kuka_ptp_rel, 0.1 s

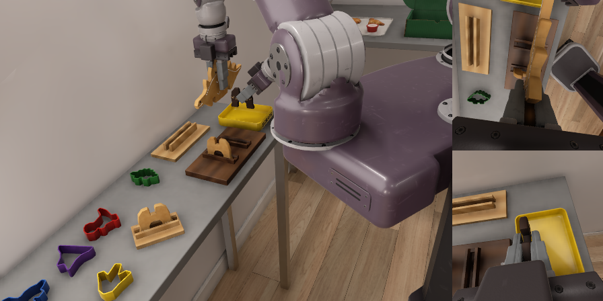R joints -11 54 40 58 -46 -24 27, 631 -15 104, 61 41 -68, 56 -83 0, 14. L joints -9 47 -3 95 0 40 131, 515 118 225, 1 0 -100, -84 -54 -1, 15. Torso joints 871. Base. Camera -337 531 630, 76 -36 -54, -49 -87 -10

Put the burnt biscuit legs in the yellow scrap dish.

R: PTP_REL {A1 0.97, A2 2.59, A3 -2.19, A4 -0.73, A5 -3.11, A6 -0.69, A7 2.21}
R: GRIP(11.3)
L: PTP_REL {A1 0.02, A2 -0.04, A3 0.01, A4 0.05, A5 0.01, A6 -0.03, A7 -0.02}
L: GRIP(11.5)
